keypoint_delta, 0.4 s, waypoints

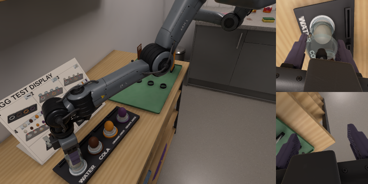R 254 528 1273, 0 100 0, 81 0 58, 94. L -263 565 355, -4 100 -4, -60 1 80, 56. Base. Camera 680, -3 63 78, 100 4 0

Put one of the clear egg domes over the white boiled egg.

R500500500 L503514503500499492492499502 B500500500
